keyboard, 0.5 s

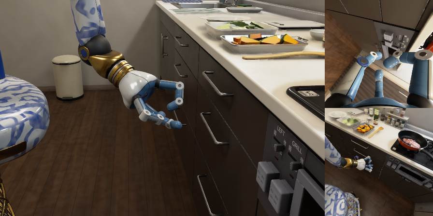R 29 289 627, 73 53 -43, 25 -79 -56, 10, tips 0 0 147, 17 9 109, -16 10 108. Camera 1047, 0 38 93, 100 0 0

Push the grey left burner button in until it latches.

> d50 f34 s61 k14 q13 j8
